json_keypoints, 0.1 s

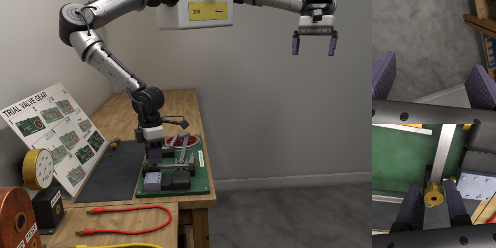R 373 -479 74, 0 0 -100, 96 -28 0, 31. L 573 6 344, 2 -15 -99, -94 -35 3, 94. Base. Camera 1132 -890 450, -78 55 -31, 59 80 -6
{"right": {"points": [373.1, -478.7, 194.0, 348.9, -471.8, 74.0, 397.7, -486.1, 74.1]}, "left": {"points": [569.6, 23.9, 462.7, 519.3, -14.2, 345.8, 625.9, 25.9, 342.4]}, "base": [0.0, 0.0, 0.000]}

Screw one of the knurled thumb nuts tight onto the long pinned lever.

{"right": {"points": [372.5, -477.8, 194.3, 348.3, -484.2, 74.2, 398.1, -473.5, 74.4]}, "base": [0.0, 0.1, 0.000]}
